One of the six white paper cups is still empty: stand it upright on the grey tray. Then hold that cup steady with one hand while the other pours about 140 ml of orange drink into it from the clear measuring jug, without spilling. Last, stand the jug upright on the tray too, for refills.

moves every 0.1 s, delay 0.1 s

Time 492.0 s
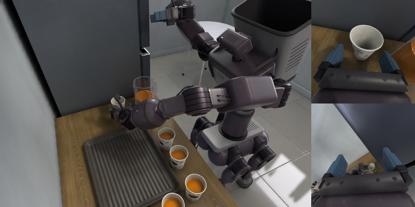C540 R491580504404508474478538590094e525597599 L447681452460535585591500542094e532615388

L493502516
L495502512
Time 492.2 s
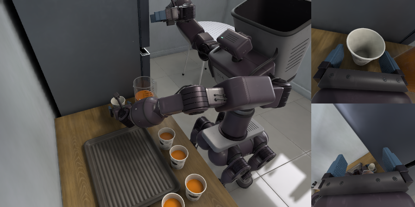C540 R491580504404508474478538590094e525597599 L445682456460535585591500542094e531617392

L497502507
hold
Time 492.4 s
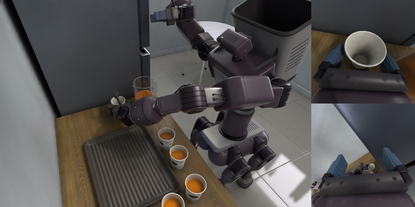C540 R491580504404508474478538590094e525597600 L444682459460535585591500542094e530618394

hold
L500500500500500500468
L500500500
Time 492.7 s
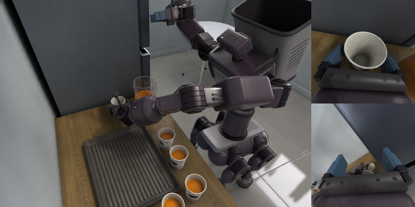C540 R491580504404508474478538590094e525597600 L444682459460535585591500542094e530618395

hold
hold
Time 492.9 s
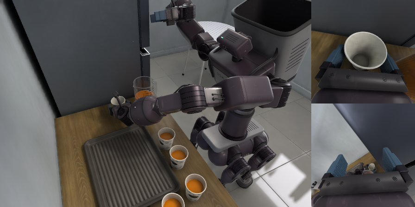C540 R491580504404508474478538590094e525597600 L444682459460535585591500542083e530618395

hold
hold
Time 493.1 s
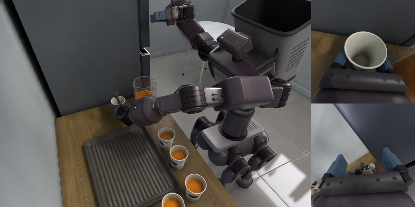C540 R491580504404508474478538590094e525597600 L444682459460535585591500542067e530618395

L500499500
L500494499
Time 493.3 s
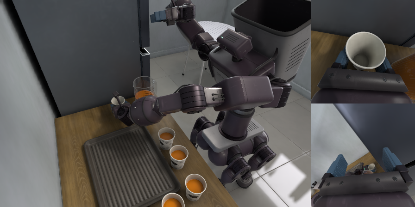C540 R491580504404508474478538590094e525597600 L444682459460535585591500542064e530618395

L500488498
L501481493500497500500
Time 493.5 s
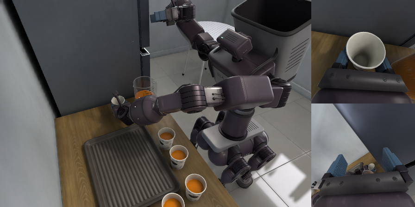C540 R491580504404508474478538590094e525597600 L444681459460535585591500542063e530618395

L502479487500495500500
L503483476500491500497
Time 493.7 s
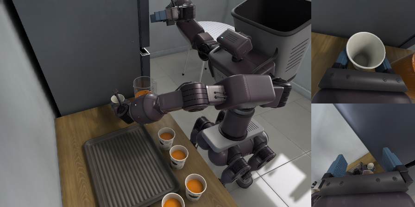C540 R491580504404508474478538590094e525597599 L444676457458535584589500545063e531614394

L504490468500487500496
L505495464500485500509
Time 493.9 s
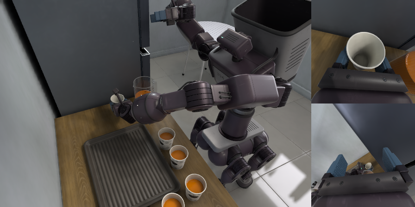C540 R491580504404508474478538590094e525597600 L445673452452535580586500551063e533610389

L505497463500485500500
L505498464500485499500
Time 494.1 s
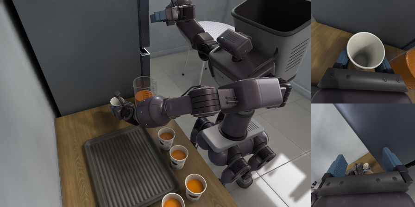C540 R491580504404508474478538590094e525597600 L446672444443535575580500560061e537609381

L504499468500486499500
L502499482500492500500
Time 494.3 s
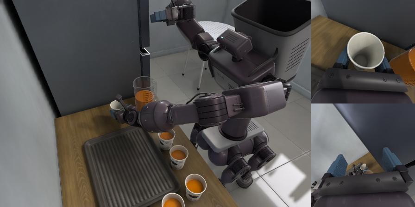C540 R491580504404508474478538590094e525597600 L447672437436535568573500569062e541611372

L501500494
hold
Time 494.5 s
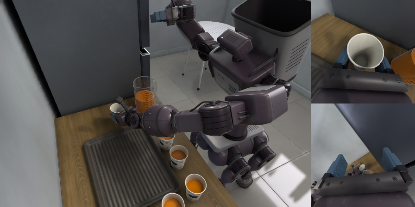C540 R491580503404508474478538590094e525597600 L448672434433535565569500572062e544614366

hold
hold
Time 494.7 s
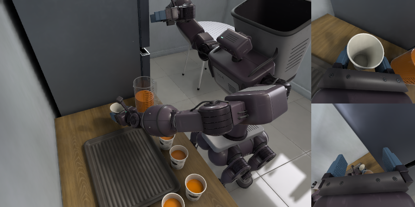C540 R491580504404508474478538590094e525597600 L448672434433535565569500572062e544614366

hold
hold
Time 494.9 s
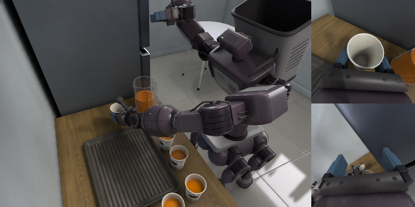C540 R491580504404508474478538590094e525597600 L448672434433535565569500572062e544614366

R501500508500498498500 L500499487
R502500516499495495500 L499499472500499500500
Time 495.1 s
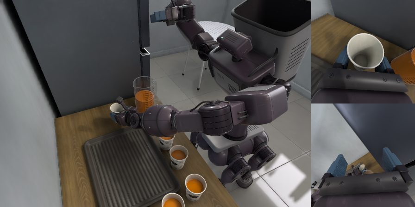C540 R491580504404508473478538590094e525597600 L448672434433535565570500572062e544614366

R502505525499492492500 L498498457500498500500
R501511530499491491500e490562512 L500498449500497500500
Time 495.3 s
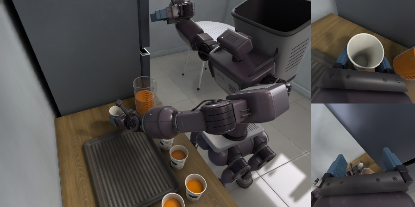C540 R492580508406512469476540589094e523603602 L448672427432535565569500573062e545612365

R500519532499489490500 L501498443500495500500
R499526533499489489500 L504498443500494500500
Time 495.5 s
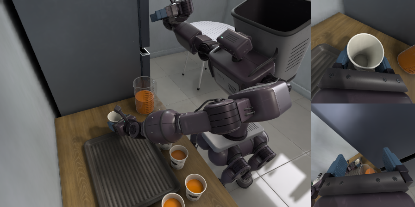C540 R492583514409518463473542587094e521616604 L448671415430535563567500574062e547609362

R498531532499489489500 L506498444500492500500
R497535530500489489500 L509498443499491500500
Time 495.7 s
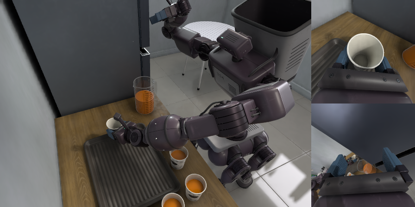C540 R492588521414525455469545584094e519632605 L449671404428535560563500577062e551607359

R497537527500489490500 L514499444500487500500
R496538526500490491500 L518499446500485500500
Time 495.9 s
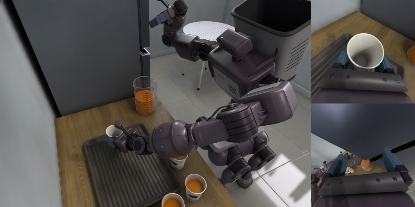C540 R491596527420531448465547581094e520646604 L451670392423535554558500582062e556607354

R497534522500491492500 L519502454500486500500
R497529518501493494500 L516504462500487500500
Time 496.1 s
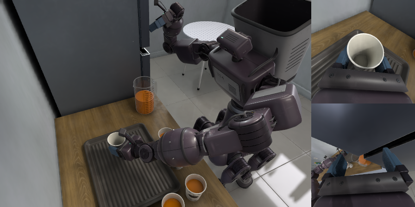C540 R490603533426535442463550578094e522660603 L455670381418535545548500588062e563609346

R497527516501494494500 L514508469500489500500
R496532517501493493500 L510515478500493500500
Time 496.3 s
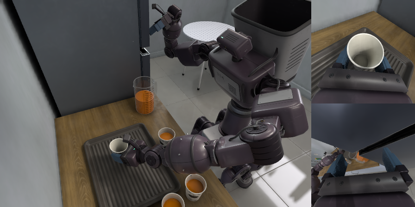C540 R490609536431539439461551577094e525668601 L458671374414535537540500592062e571613340

R496537520501491493500 L504522490500497500500
R495540522500491493500 L500522500
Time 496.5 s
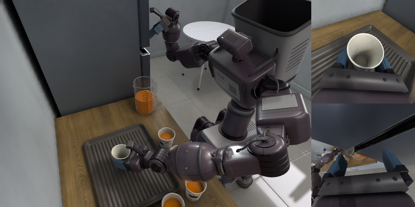C540 R489616539437542435459552575094e528675600 L460675370413535534536500593062e576620336

R495538520500491493500 L499516501
R497531515501493494500
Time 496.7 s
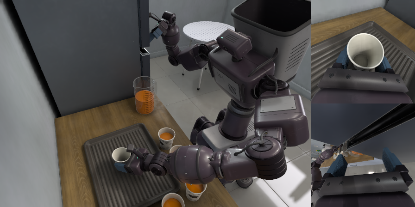C540 R488624544443545431457555572094e533683598 L460679370412535533536500593062e576624336

R498523511501495496500e519511501 L501503500
R498513506e514504504 L500502500
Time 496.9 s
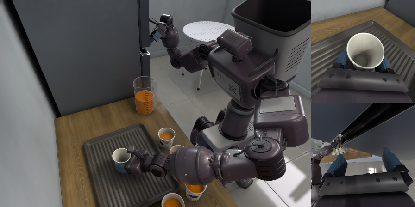C540 R487630547448548429455556570094e537688596 L460680370412535533536500593063e575625336

hold
hold
